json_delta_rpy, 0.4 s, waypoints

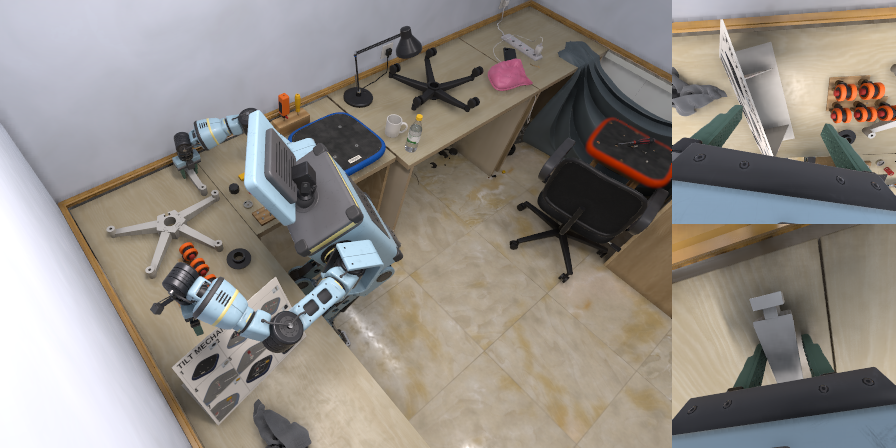R 469 -642 765, 3 -9 -100, -97 -26 -1, 48. L 571 239 1081, 0 0 -100, 0 -100 0, 110. Base. Camera 483 898 2333, -28 -53 -80, -92 38 7

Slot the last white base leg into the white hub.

{"right": {"position": {"x": -0.1, "y": -0.1, "z": 0.3}, "rotation": {"roll": 0.0, "pitch": 0.0, "yaw": 0.5}, "grip": 0.00}, "left": {"position": {"x": -0.1, "y": 0.0, "z": -0.4}, "rotation": {"roll": 0.1, "pitch": 0.1, "yaw": 0.0}}}
